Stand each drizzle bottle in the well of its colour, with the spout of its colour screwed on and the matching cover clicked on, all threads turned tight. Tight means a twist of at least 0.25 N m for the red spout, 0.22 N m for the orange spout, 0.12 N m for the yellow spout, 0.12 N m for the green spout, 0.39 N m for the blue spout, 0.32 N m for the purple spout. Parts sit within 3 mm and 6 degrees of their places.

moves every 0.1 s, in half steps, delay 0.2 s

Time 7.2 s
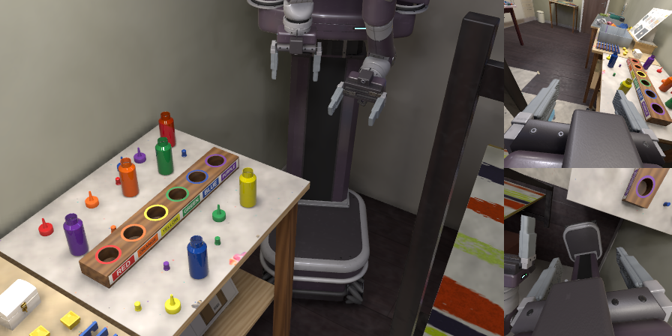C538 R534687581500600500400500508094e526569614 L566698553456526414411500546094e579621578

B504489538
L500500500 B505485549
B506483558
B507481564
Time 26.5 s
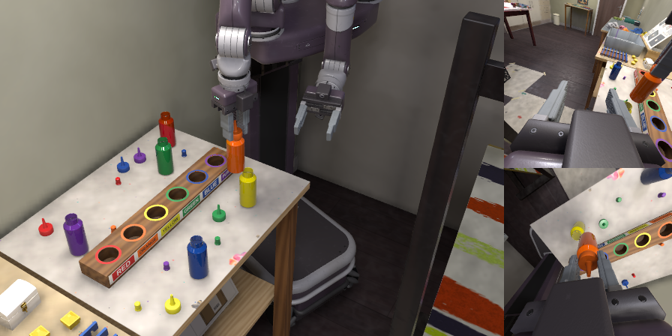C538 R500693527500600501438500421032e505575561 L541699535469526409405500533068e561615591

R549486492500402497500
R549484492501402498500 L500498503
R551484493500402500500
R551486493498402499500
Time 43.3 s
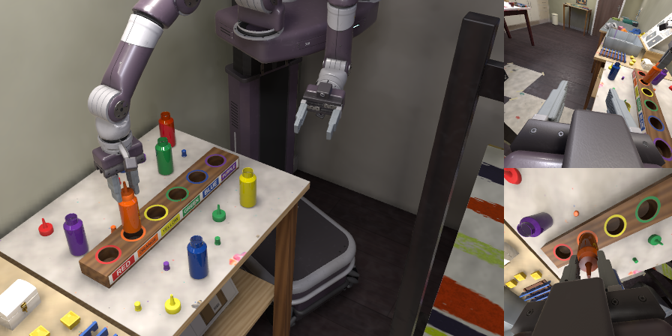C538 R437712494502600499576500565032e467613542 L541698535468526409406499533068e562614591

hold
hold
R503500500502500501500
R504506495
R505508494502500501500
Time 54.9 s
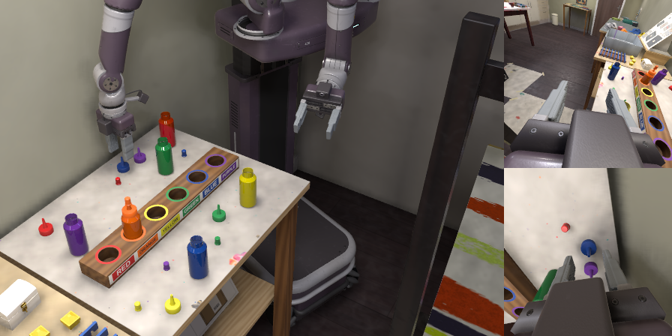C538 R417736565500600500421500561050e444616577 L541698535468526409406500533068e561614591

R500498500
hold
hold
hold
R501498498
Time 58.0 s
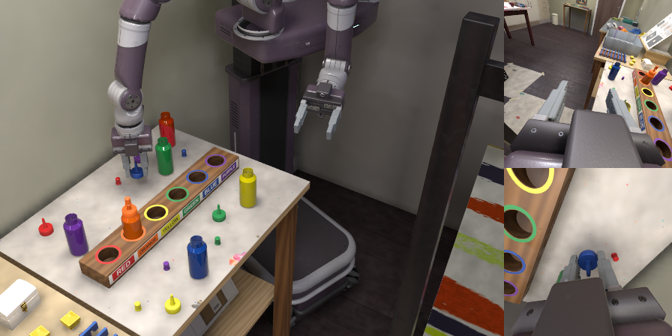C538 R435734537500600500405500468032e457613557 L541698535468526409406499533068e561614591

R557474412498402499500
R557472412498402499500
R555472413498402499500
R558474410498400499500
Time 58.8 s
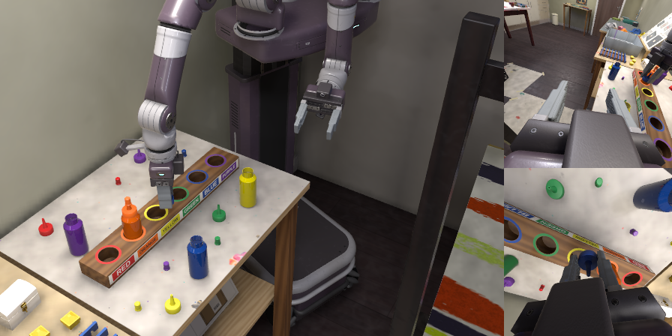C538 R460723498499600501524501403032e479611538 L541698535468526409406499533068e561614591

R557474412500410497500
R554480415498426499500
R548488425497444500500
R530500452498470499500
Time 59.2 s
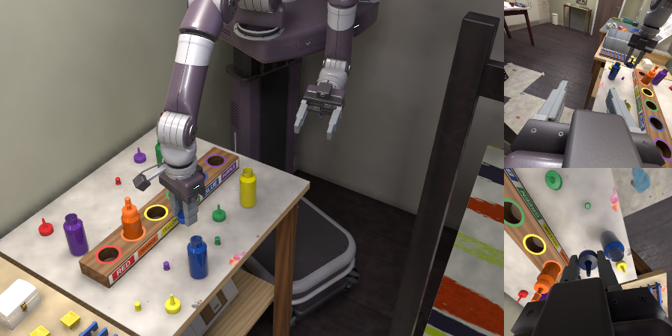C538 R472718480500600501576501435032e486615532 L541698535468526409406499533068e561614591

R514508478498488499500
R504508495
hold
hold
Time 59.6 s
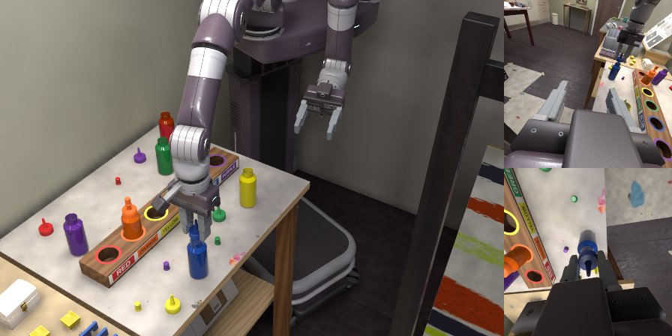C538 R478719471500600501588500452032e491623528 L541698535468526409406499533068e561614591

hold
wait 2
R499496504
hold
R500496506
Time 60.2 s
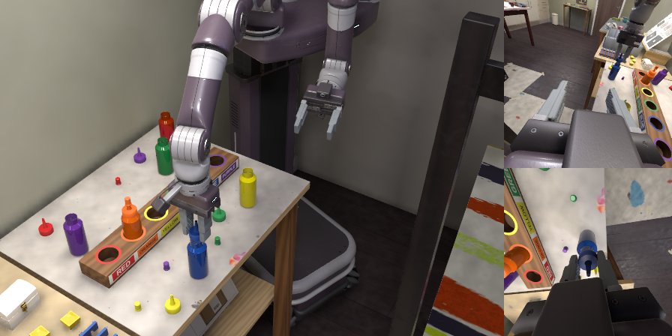C538 R478719471500600500587500451032e491624528 L541698535468526409406499533068e561614591

hold
hold
hold
R499504502
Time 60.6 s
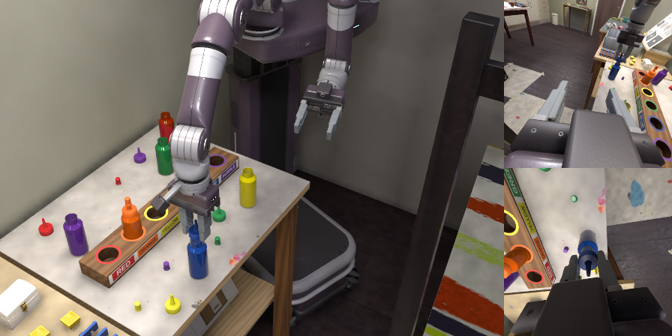C538 R478719471500600500587500451032e491623528 L541698535468526409406499533068e561614591

R499512502
R499516502
R499516502
R499512502499500502500
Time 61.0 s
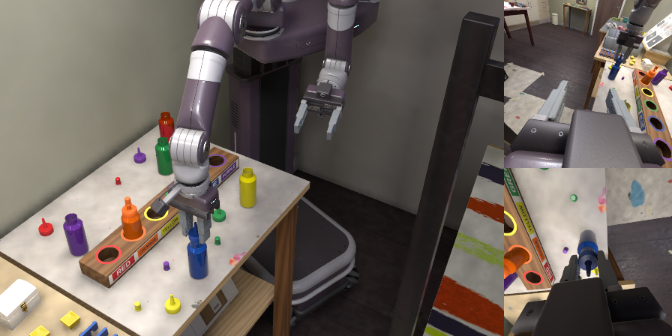C538 R478721471500600500587500451032e491625528 L541698535468526409406499533068e561614591

R500508503
R502502504
hold
hold
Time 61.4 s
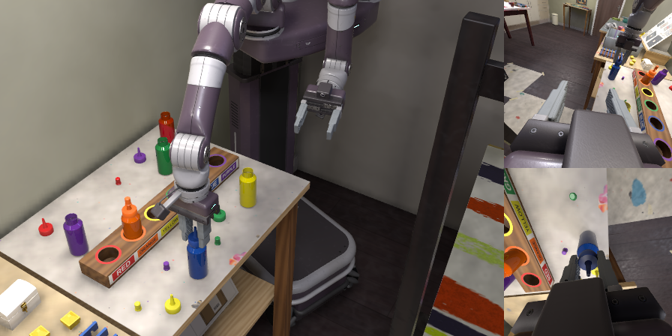C538 R477723471500600500587500451032e491627527 L541698535468526409406499533068e561614591

R500502503500546500500
R502502504500590500500
R502502504499604502500
R499504504499608502500
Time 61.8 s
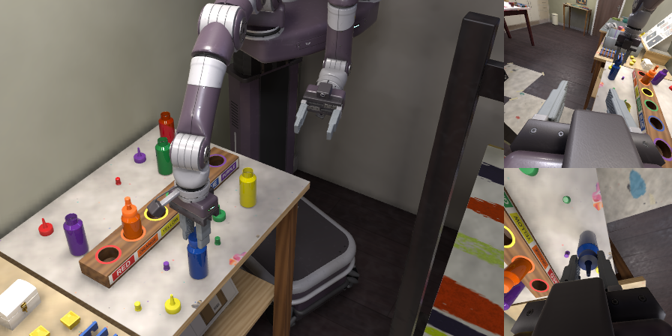C538 R477723471500600500573500432032e491628527 L541698535468526409406499533068e561614591

R499504504500608500500
R499504504500610500500
R500504503500610500500
R502504504500610500500
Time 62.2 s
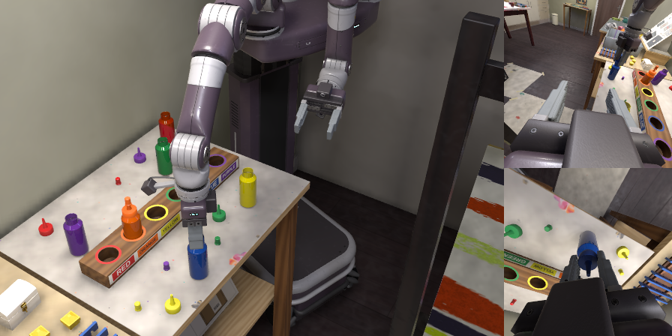C538 R477723471500600500501500400032e491628527 L541698535468526409406499533068e561614591

R502504504499608502500
R502506504499608502500
R500506503498610499500
R500506503498608499500
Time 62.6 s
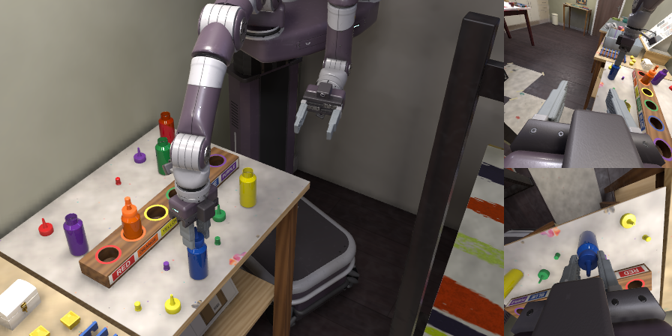C538 R477723471500600500427500432032e491628527 L541698535468526409406499533068e561614591

R500506503499608502500
R500506503499608502500
R500506503499608502500
R499506504499608502500
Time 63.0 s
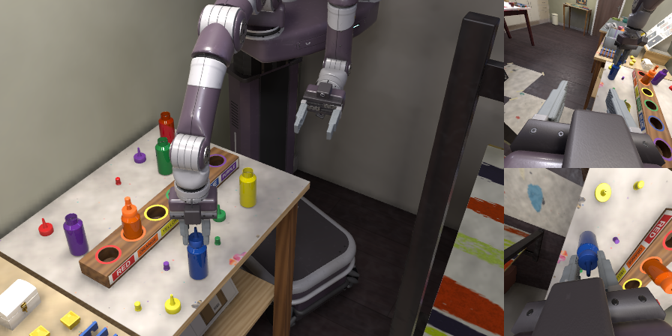C538 R477723471500600500401500517032e491628527 L541698535468526409406499533068e561614591

R499506504499608502500
R499506504499610502500
R499506504499608502500
R499504504499608502500
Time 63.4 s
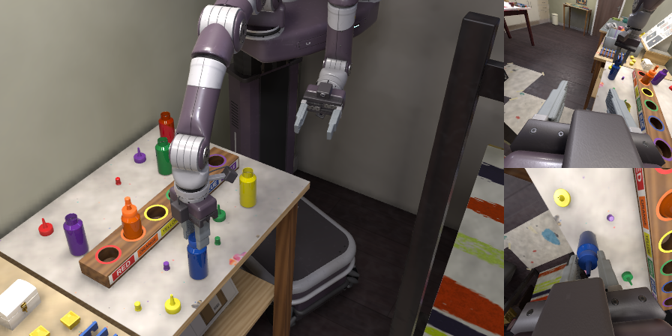C538 R477723471501600500445500584032e490629527 L541698535468526409406499533068e561614591

R499504504499608502500
R500504503500608503500
R500504503500608503500
R500504503499610502500
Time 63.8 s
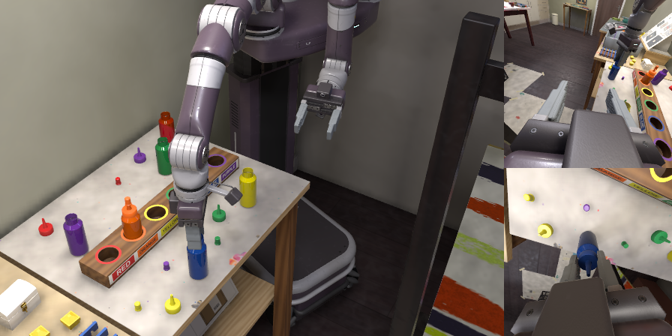C538 R477724471501600500524500597032e490629527 L541698535468526409406499533068e561614591

R499504504499610502500
R499504504499608502500
R502504504499608502500
R502504504499600502500
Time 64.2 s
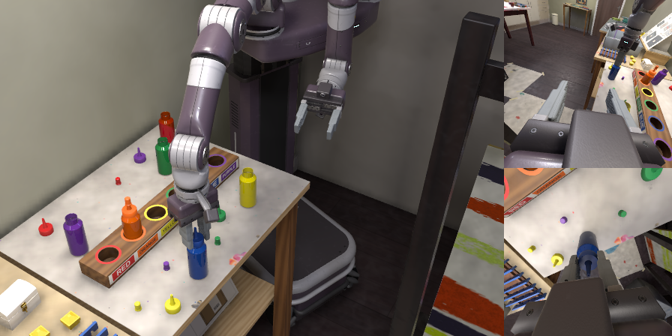C538 R477724471501600500583500556032e490629527 L541698535468526409406499533068e561614591

R500504503500562503500
R500504503500522500500
hold
R500504503500502500500
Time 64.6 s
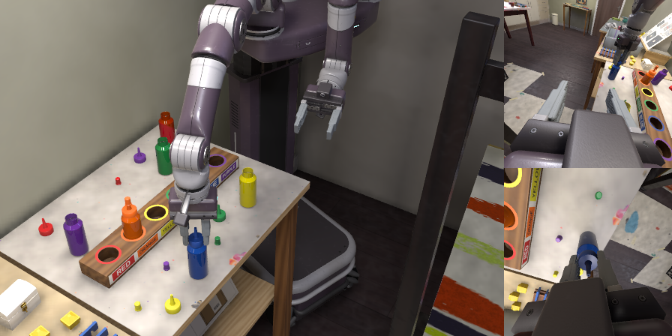C538 R477724471500600500600500503032e491628527 L541698535468526409406499533068e561614591

hold
hold
R502494504
R503484505499496502500
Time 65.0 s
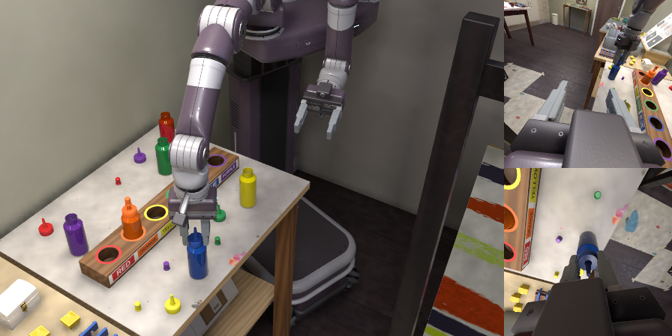C538 R477724471500600500600500501032e490629527 L541698535468526409406499533068e561614591

R512462513499480502500
R525446524500460500500
R532450530503434500500
R538464532503412500500
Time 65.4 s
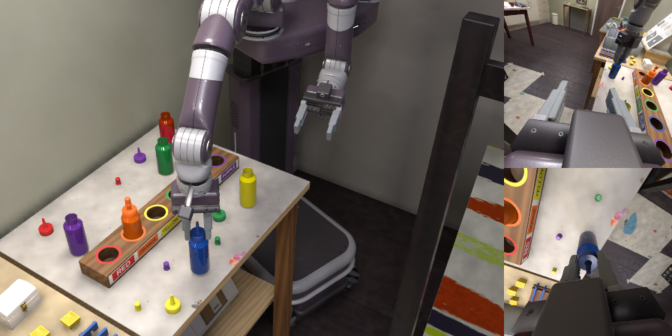C538 R480717473500600499599500517032e492619529 L541698535468526409406499533068e561614591

R537474531501404498500
R532478530501402498500
R532478527503400500500
R534478528503400500500
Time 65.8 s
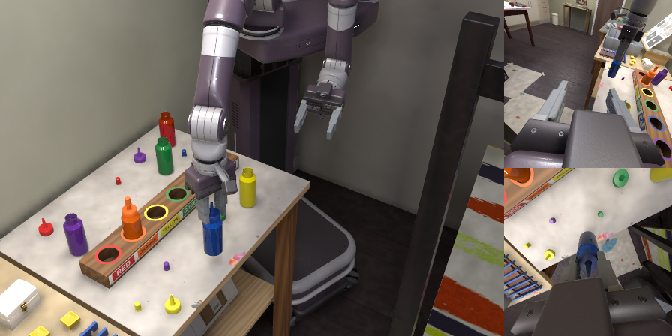C538 R487712478500600499571501570032e496611532 L541698535468526409406499533068e561614591

R532478530501402498500
R532480530501402498500
R532480527500402500500
R534480528500402500500
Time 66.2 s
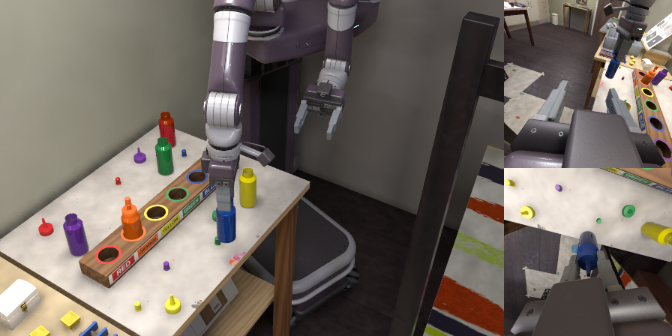C538 R494707484500600500502500600032e500603535 L541698535468526409406499533068e561614591

R534478528503402500500
R531478529503400500500
R532480527500400500500
R532480527500402500500
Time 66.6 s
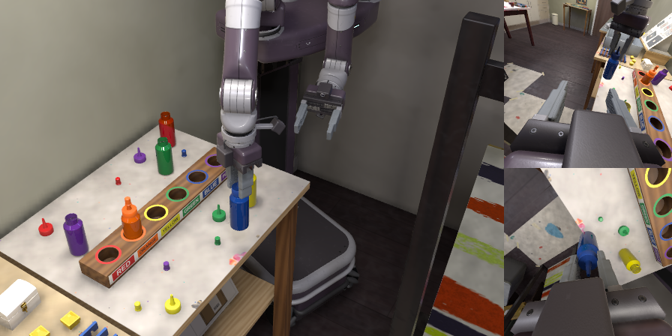C538 R502703491500600500426500567032e505596539 L541698535468526409406499533068e561614591

R532480530503402500500
R531480529503400500500
R532480527500400500500
R532480527500404500500
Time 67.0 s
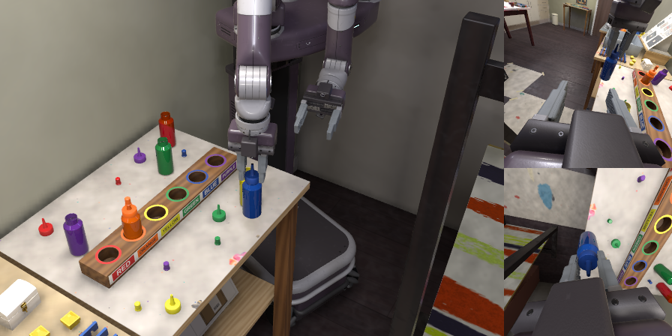C538 R508700496500600500400500507032e508591543 L541698535468526409406499533068e561614591

R531480529503402500500
R529480527503402500500
R532480527500400500500
R532480527500400500500
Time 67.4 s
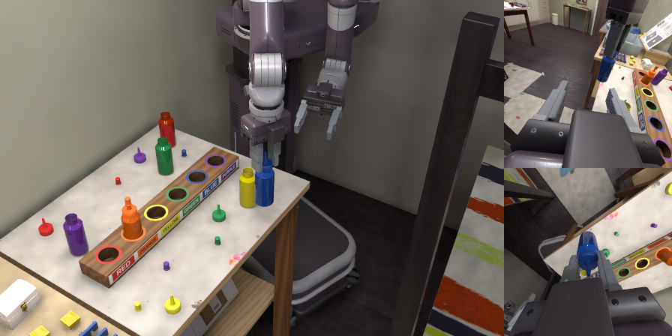C538 R515695502500600500429500430032e513585548 L541698535468526409406499533068e561614591

R532480527500402500500
R532480527501402498500
R529480527501402498500
R530480526500402500500
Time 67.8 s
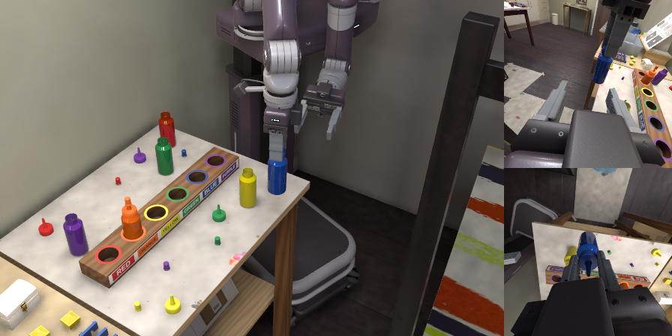C538 R522692507500600500488500401032e516582552 L541698535468526409406499533068e561614591

R531480529500402500500
R531480529500402500500
R531482529500400500500
R529482530502400501500
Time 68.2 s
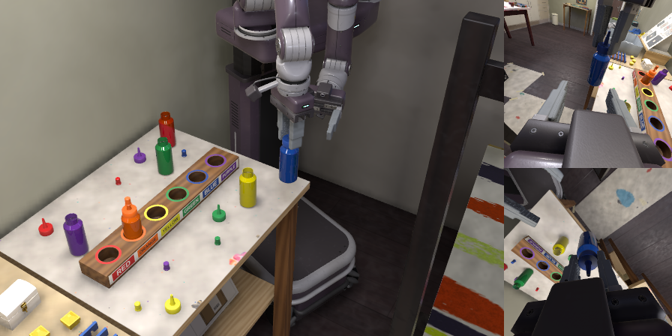C538 R528688513500600500559500419032e519578557 L541698535468526409406499533068e561614591

R533482536503402500500
R535482543501406498500
R533486554501428498500e512478529 Le502500501
R531492563501456498500
